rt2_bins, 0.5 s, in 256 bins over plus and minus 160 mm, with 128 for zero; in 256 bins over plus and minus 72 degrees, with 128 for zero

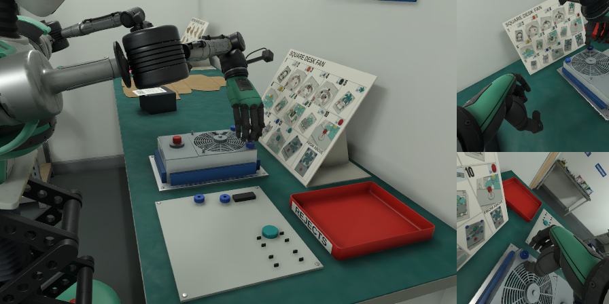R 599 -86 109, 0 1 -100, 8 -100 -1, 35, tips 15 22 125, 21 72 125, 4 72 125, -12 72 122, -28 74 110. L 466 244 170, -3 -30 -95, -100 10 0, 31, tips 16 -15 107, 16 -78 107, 6 -43 74, -10 -40 66, -22 -39 59. Base. Camera 288 -856 433, 29 86 -42, 95 -31 2

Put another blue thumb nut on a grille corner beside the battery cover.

0 102 111 125 128 128 178 160 128 128 128 128 128 128 128 128 128 128 128 128 128 128 128 128 128 128 128 128 128 174 128 128 128 128 128 128 128 128 128 128 128 128 128 128 128 128 128 128
